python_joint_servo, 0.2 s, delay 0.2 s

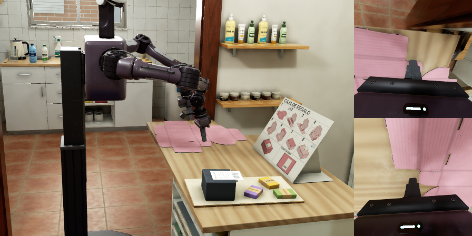R joints 84 23 -103 88 -70 -17 154, 525 -78 924, 21 -2 -98, 1 100 -2, 0. L joints 98 49 -126 86 -51 1 37, 565 318 924, 21 -2 -98, 98 -1 21, 0. Torso joints 819. Base. Camera -73 -1846 1583, 24 93 -29, 97 -24 4
right.servo_j([1.459, 0.407, -1.794, 1.534, -1.222, -0.293, 2.690])
right.gripper.move(0.000)
left.servo_j([1.715, 0.863, -2.190, 1.503, -0.882, 0.011, 0.642])
left.gripper.move(0.000)
torso.move(0.819)
base.move(0.000, 0.000, 0.000)

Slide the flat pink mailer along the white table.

right.servo_j([1.430, 0.386, -1.804, 1.489, -1.195, -0.305, 2.674])
left.servo_j([1.675, 0.845, -2.191, 1.461, -0.850, 0.013, 0.628])
